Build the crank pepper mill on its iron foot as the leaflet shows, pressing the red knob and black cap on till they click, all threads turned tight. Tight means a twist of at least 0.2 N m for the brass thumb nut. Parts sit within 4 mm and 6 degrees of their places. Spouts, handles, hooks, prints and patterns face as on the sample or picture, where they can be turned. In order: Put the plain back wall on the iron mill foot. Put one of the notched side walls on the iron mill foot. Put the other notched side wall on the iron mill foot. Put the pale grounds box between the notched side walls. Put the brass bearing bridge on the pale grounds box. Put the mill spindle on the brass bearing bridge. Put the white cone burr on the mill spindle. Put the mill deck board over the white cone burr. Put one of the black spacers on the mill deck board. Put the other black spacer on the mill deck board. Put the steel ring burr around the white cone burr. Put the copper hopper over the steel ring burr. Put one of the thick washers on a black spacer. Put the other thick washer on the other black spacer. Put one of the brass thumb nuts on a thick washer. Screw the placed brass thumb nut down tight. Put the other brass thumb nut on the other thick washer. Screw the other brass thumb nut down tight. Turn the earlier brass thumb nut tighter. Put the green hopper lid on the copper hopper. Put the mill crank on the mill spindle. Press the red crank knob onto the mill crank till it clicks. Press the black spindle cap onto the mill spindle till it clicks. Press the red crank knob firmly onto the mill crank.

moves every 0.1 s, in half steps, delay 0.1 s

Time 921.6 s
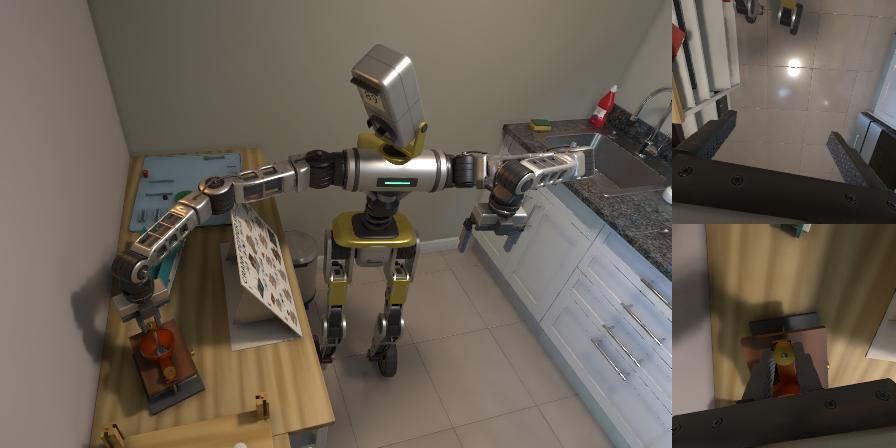C541 R404735412500600500584500555024e437677476 L609679442500600500600500509110e666638483

R498500499499506502500
hold
hold
R498500499500514500500
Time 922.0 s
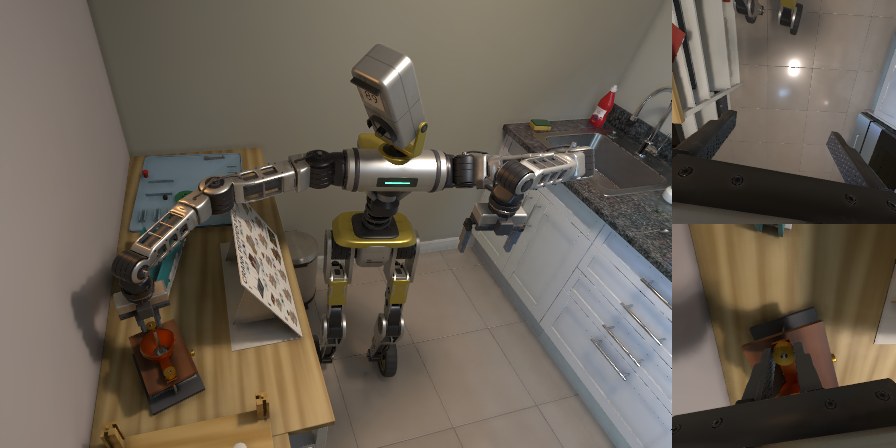C541 R404735412500600500589500546024e437677476 L609679442500600500600500509110e666638483

R498500499500524500500
R498500499500518500500
hold
hold
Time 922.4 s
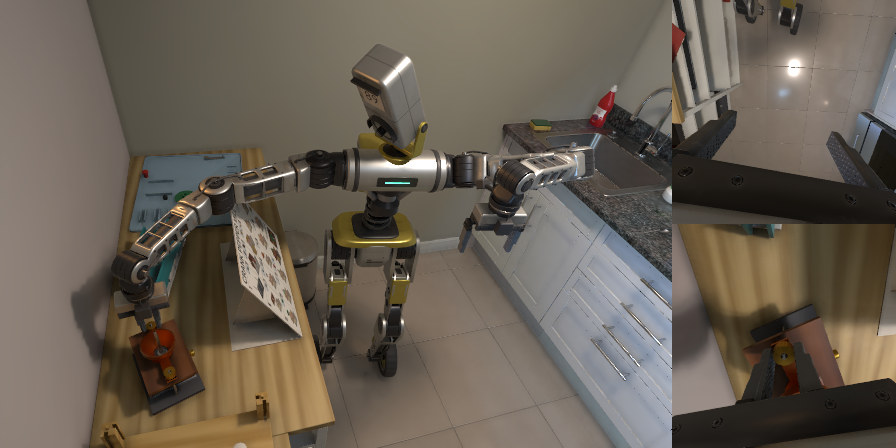C541 R404735412500600500593500537024e438677476 L609679442500600500600500509110e666638483

R498500499499502502510
R498500499499502502506
hold
hold
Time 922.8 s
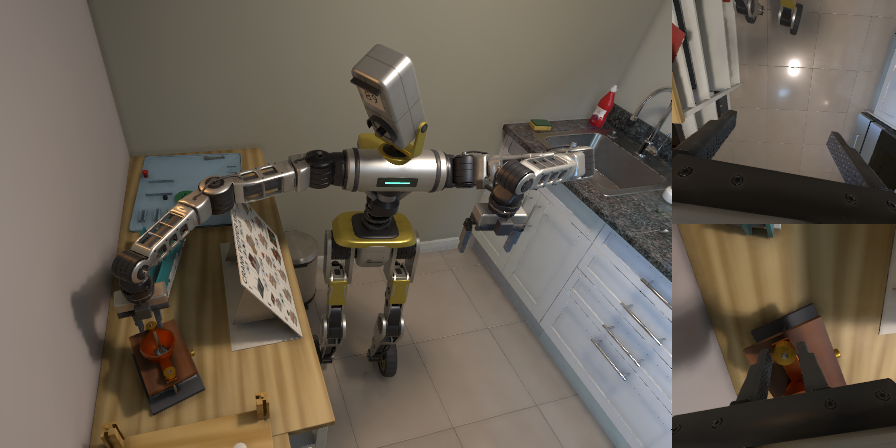C541 R404735412500600500593500536030e437677476 L609679442500600500600500509110e666638483

R500500500500494500500
R500500500500460500500
R500500500500424500500
R500500500500404500500
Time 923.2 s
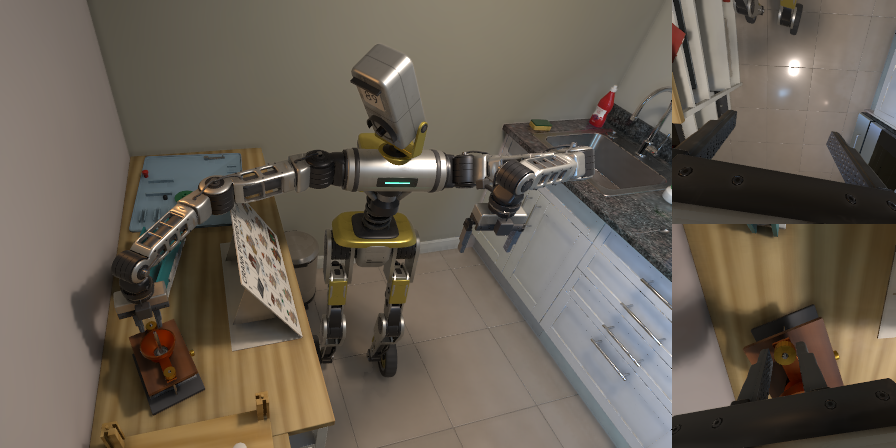C541 R404735412500600500589500547030e437677476 L609679442500600500600500509110e666638483

R500500500500400500500
R500500500500400500500
R500500500500400500500
R500500500500402500500
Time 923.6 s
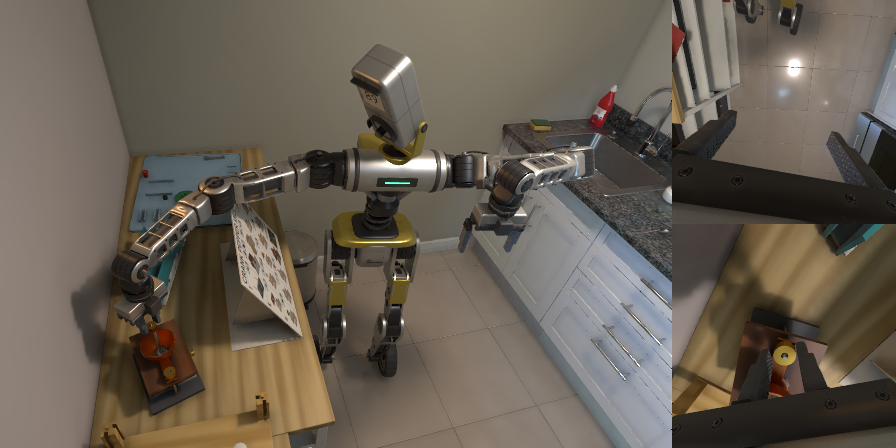C541 R404735412500600500536500593030e437677476 L609679442500600500600500509110e666638483

R500500500502402501500
R500500500502400501500
R500500500500400500500
R500500500500400500500
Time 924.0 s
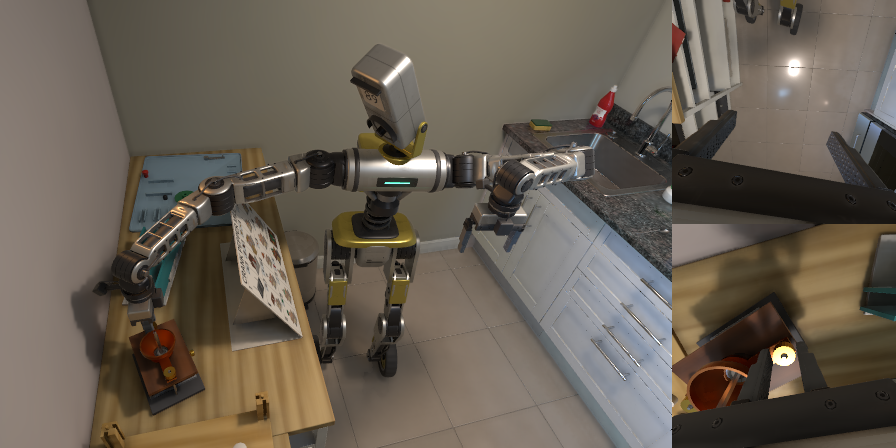C541 R404735412500600500465500594030e437677476 L609679442500600500600500509110e666638483

R500500500500408500500
R500500500500442500500
R500500500500478500500
hold
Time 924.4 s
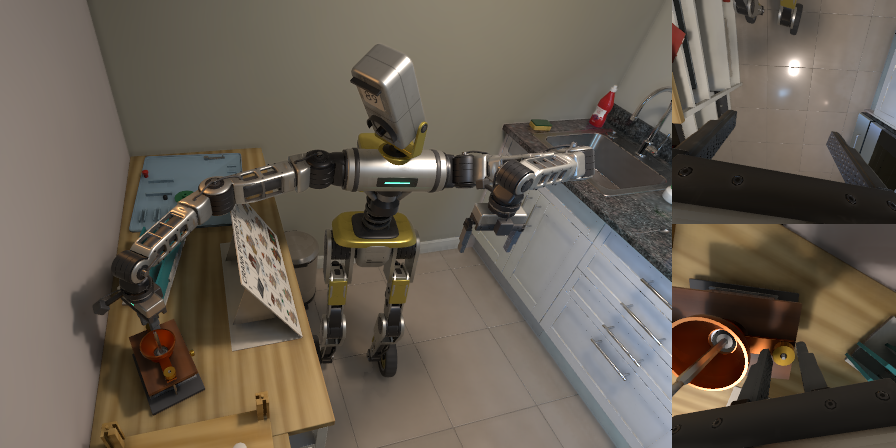C541 R404735412500600500418500557030e437677476 L609679442500600500600500509110e666638483

R500500500500500500485
hold
hold
hold
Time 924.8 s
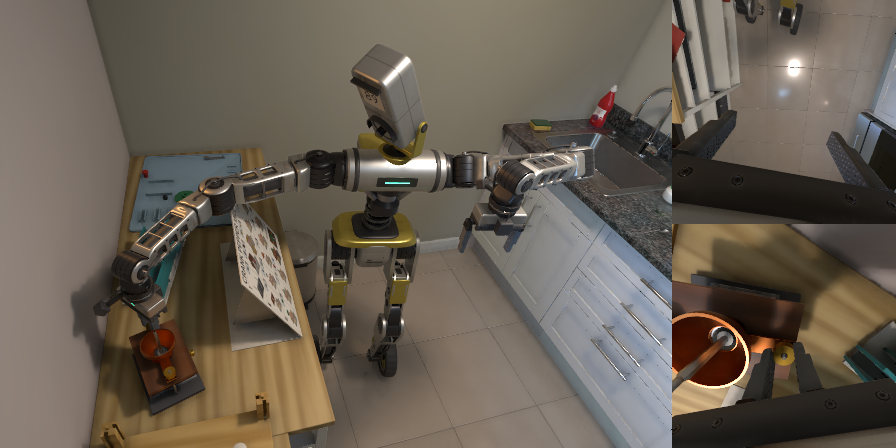C541 R404735412500600500417500555024e437677476 L609679442500600500600500509110e666638483

R499500502500506500500
R500500500500540500500
R500500500500576500500
R500500500500594500500
R500500500500596500500e499490502
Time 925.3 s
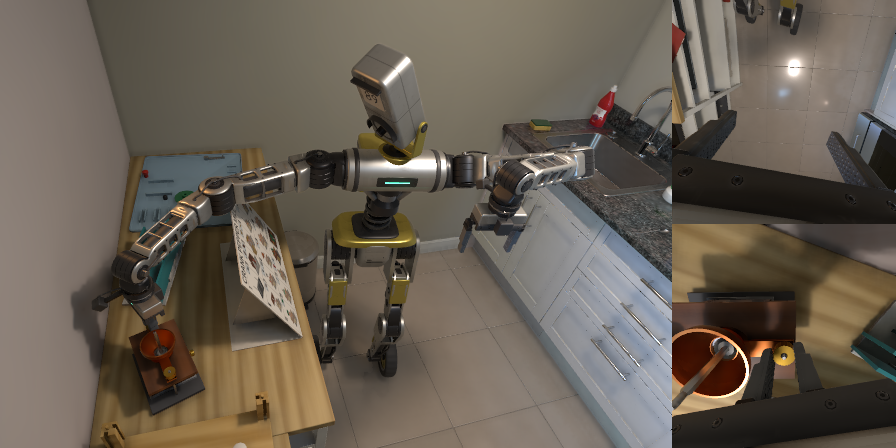C541 R404735412500600500434500575025e437677476 L609679442500600500600500509110e666638483

R500500500500596500500
R500500500500596500500
R500500500500598500500
R500500500500598500500
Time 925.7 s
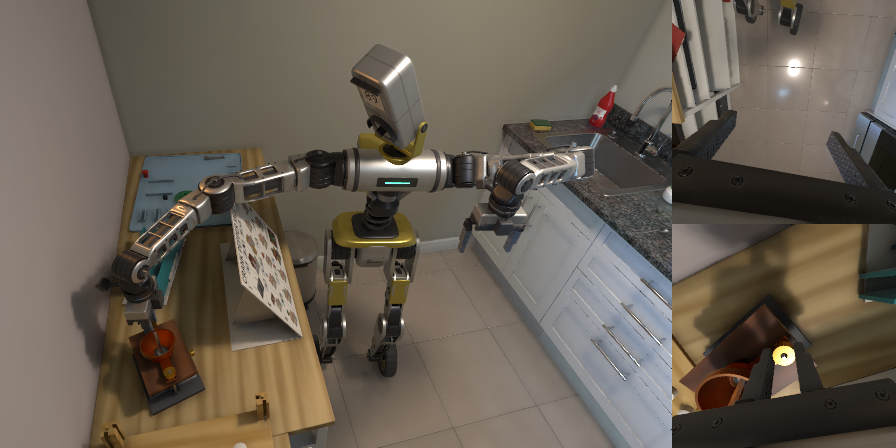C541 R404735412500600500498500600026e437676476 L609679442500600500600500509110e666638483

R500500500500596500500
R500500500500596500500
R500500500500596500500
R498500499500590500500
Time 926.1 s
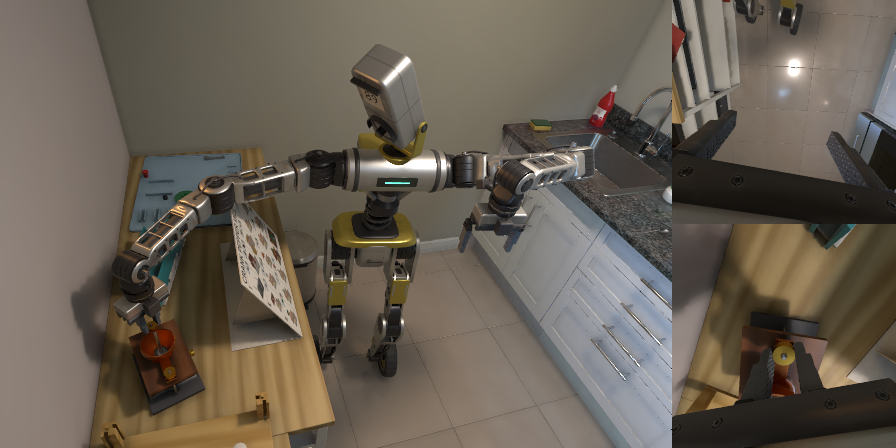C541 R404735412500600500563500578025e437676476 L609679442500600500600500509110e666638483

R498500499500558500500
hold
hold
hold
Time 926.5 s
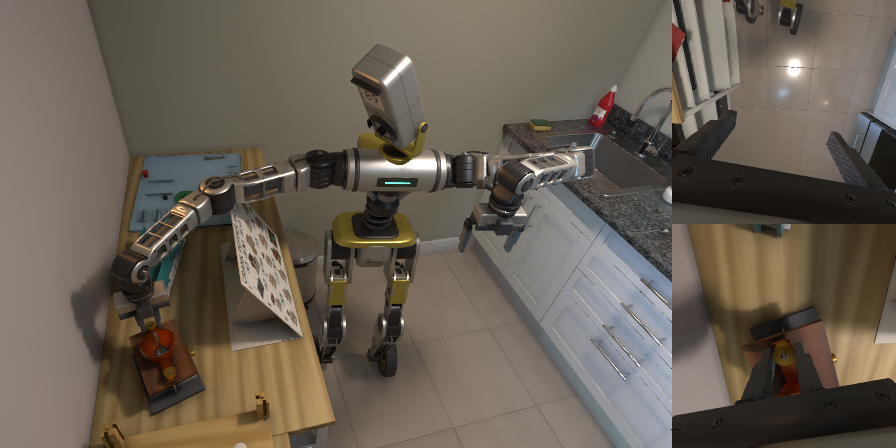C541 R404735412500600501589500545025e438677476 L609679442500600500600500509110e666638483

R498500499499514502500
R498500499499524502500
R498500499498518499500
hold
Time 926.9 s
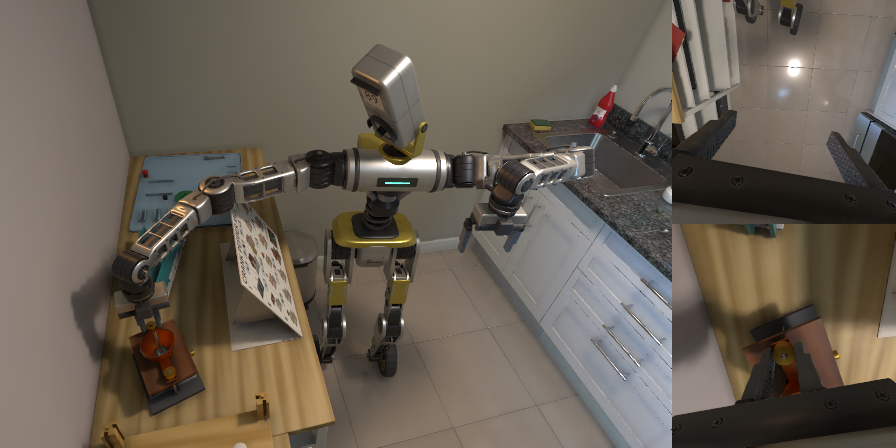C541 R404735412500600500593500537025e437677476 L609679442500600500600500509110e666638483

R498500499500502500500
hold
hold
hold
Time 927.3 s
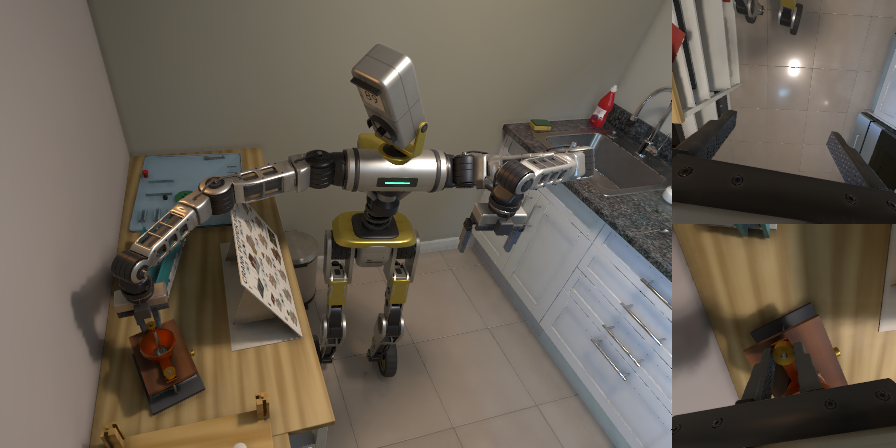C541 R404735412500600500594500533024e437677476 L609679442500600500600500509110e666638483

hold
Re499486502
Re499480502
Re499478502
Re499476502
Re503462497 Le500500500
hold
Re503462497 Le499500502
hold
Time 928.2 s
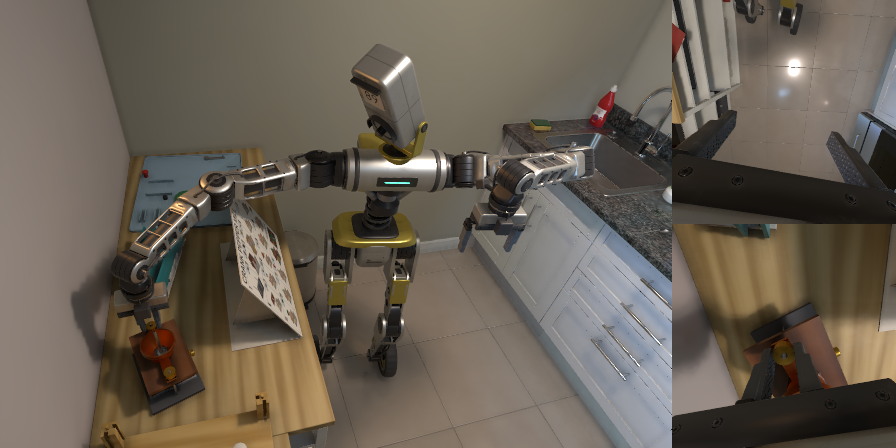C541 R404735412500600500594500533024e438673476 L609679442500600500600500509110e666638483

hold
hold
R498500499500498500511
hold
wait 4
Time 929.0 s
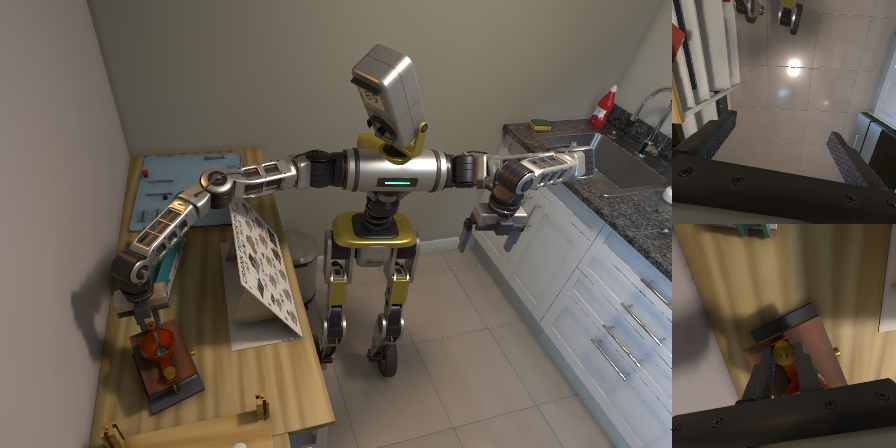C541 R404735412500600500594500534024e438671475 L609679442500600500600500509110e666638483

hold
hold
R502500501500492500500
R500500500500454500500
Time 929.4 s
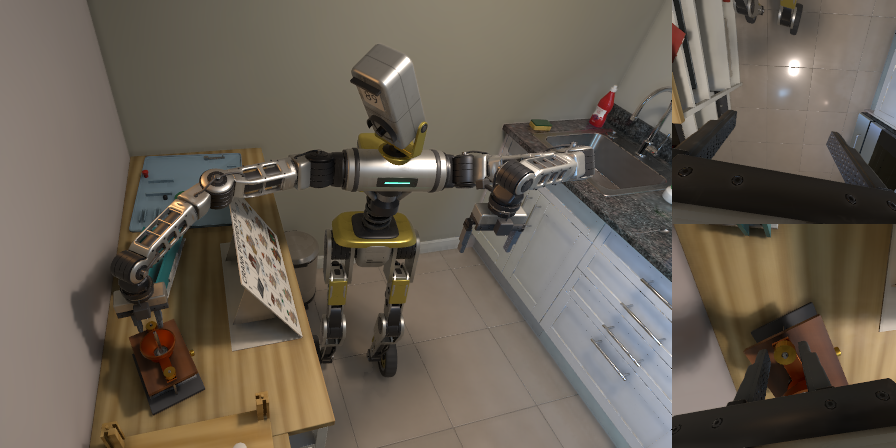C541 R404735412500600500594500534035e438671475 L609679442500600500600500509110e666638483

R500500500500412500500
R500500500499390502500
R499500502499386502500
R500500500500386500500e503494497
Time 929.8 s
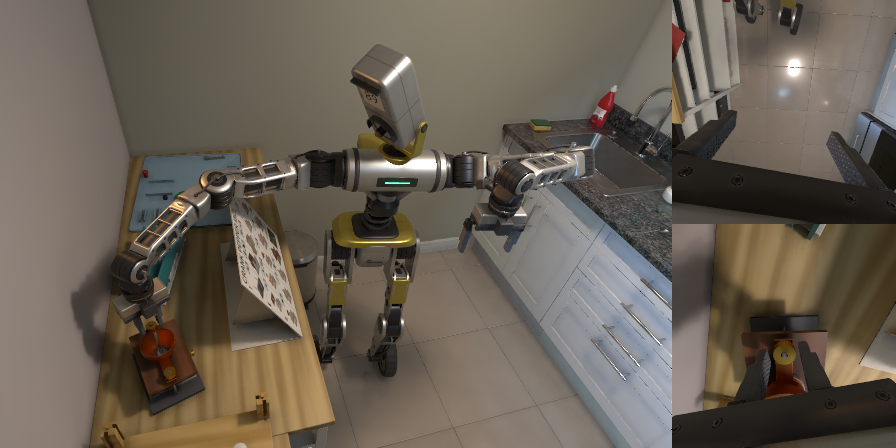C541 R404735412500600500564500577035e438671476 L609679442500600500600500509110e666638483

R500500500502386501500
R501500498500386500500
R500500500500388500500
R499500502500388500500
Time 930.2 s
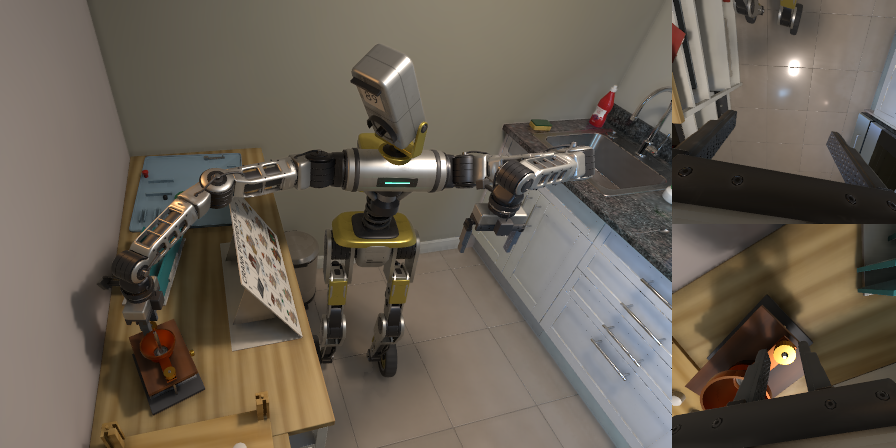C541 R404735412500600500485500599035e438671475 L609679442500600500600500509110e666638483

R499500502500386500500
R500500500500386500500
R500500500500386500500
R500500500500386500500
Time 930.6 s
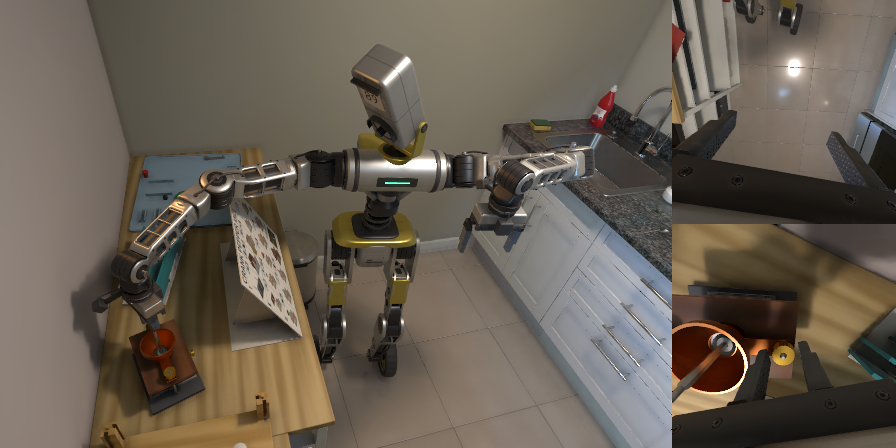C541 R404735412500600500417500556035e438671475 L609679442500600500600500509110e666638483

R500500500500386500500
R500500500500386500500
R500500500500386500500
R500500500500386500500e501496498
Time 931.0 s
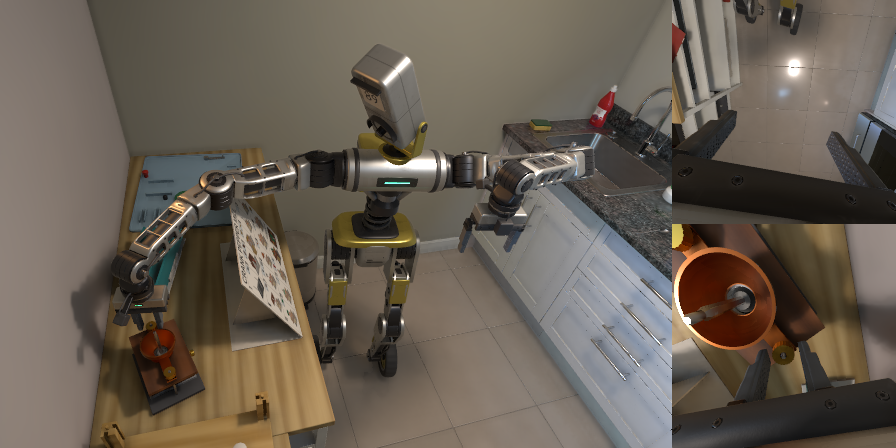C541 R404735412500600500403500476035e438672476 L609679442500600500600500509110e666638483

R500500500500386500500
R501500498500386500500
R500498500500394500500
R500482500500432500500
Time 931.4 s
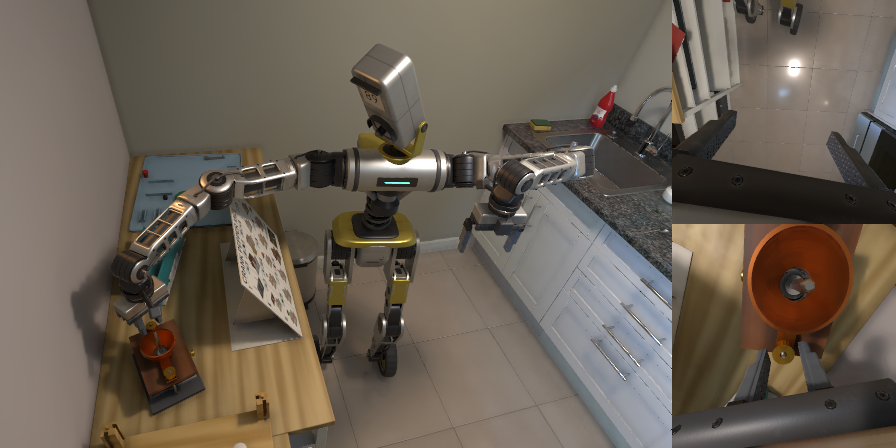C541 R404735412500600500452500412035e438672475 L609679442500600500600500509110e666638483

R500462500500474500500
R500438500
R500422500
R500422500
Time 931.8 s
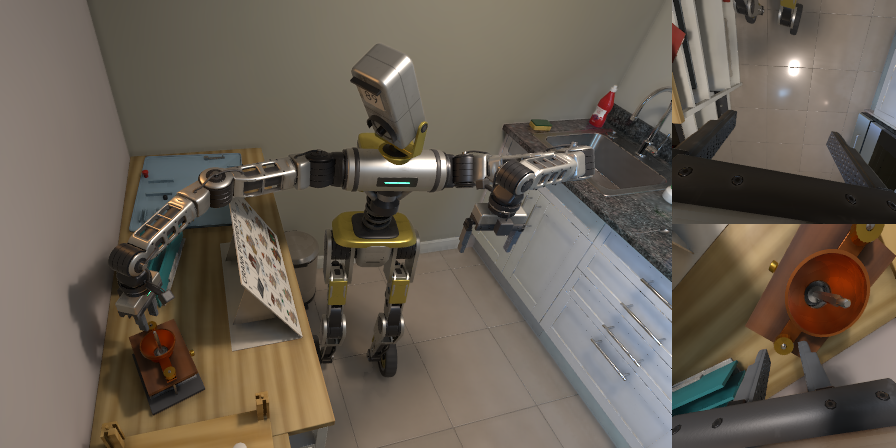C541 R404727412500600500481500402035e438670476 L609679442500600500600500509110e666638483

R500434500
R500454500
R500472500
R500488500
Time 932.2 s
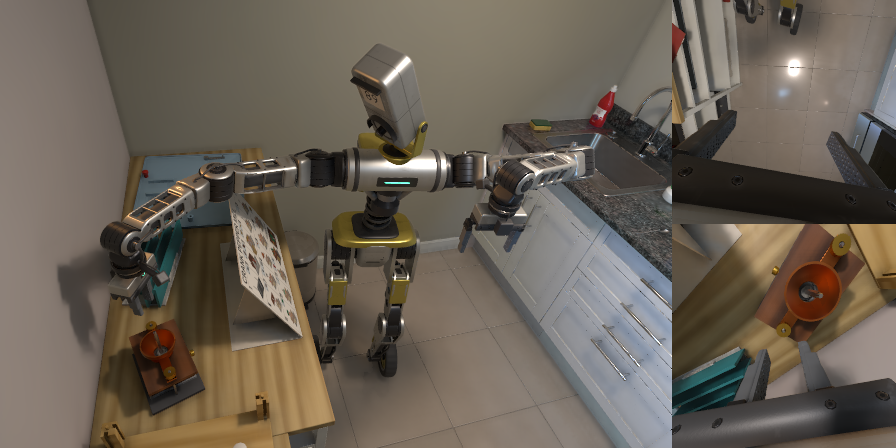C541 R404713412500600500481500402035e438665475 L609679442500600500600500509110e666638483

hold
hold
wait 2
B500500504
B500500518
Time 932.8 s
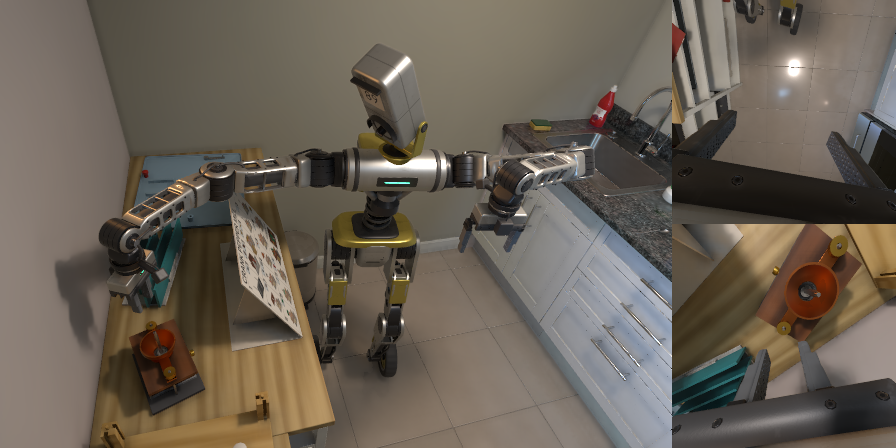C541 R404711412500600500481500402035e439665475 L609679442500600500600500509110e666638483

R501500498 B500500536
L503500500 B500500552
R506498497 B500500560
L501500501 B500500562
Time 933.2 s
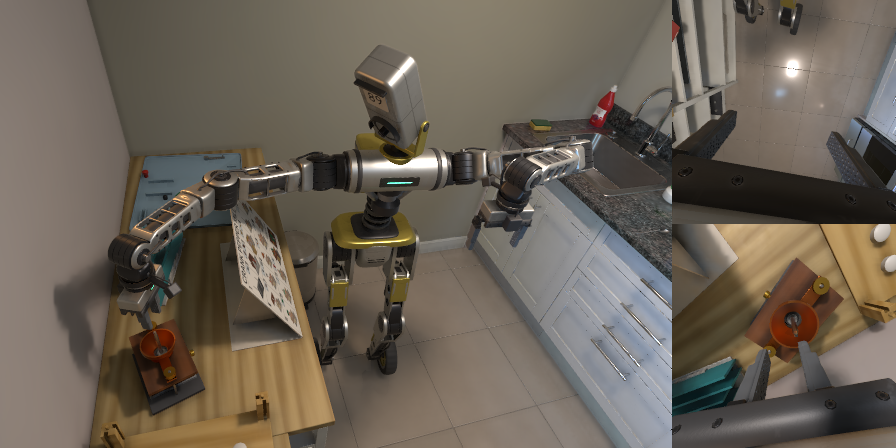C541 R416712398500600500490500401035e444665464 L616679447500600500598500519110e670638494

B500500558
B500500546
B500500529
R496502501
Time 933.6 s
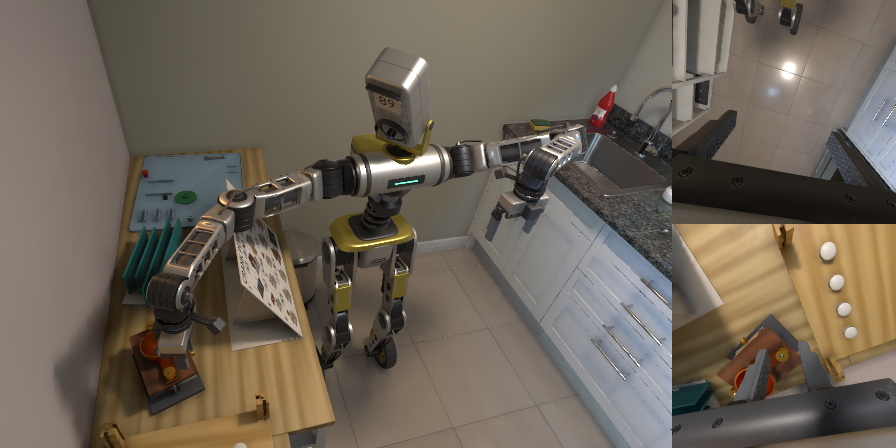C541 R440711376500600500507500400035e457665446 L630679458500600500594500535110e675638513

R494502502 L496500498
hold
hold
hold
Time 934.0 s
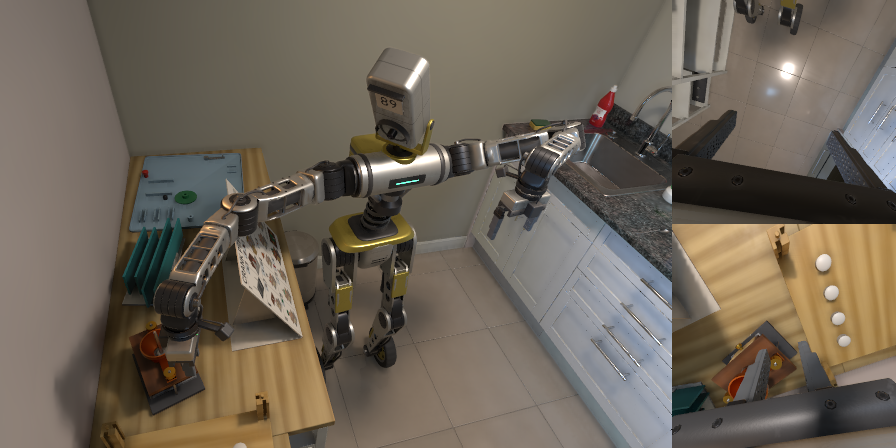C541 R442712374500600500508500400035e458665444 L630679459500600500593500536110e675638515

R491504504500490500500
R481510508500480500500
R472514511500472500500
R470516512500468500500
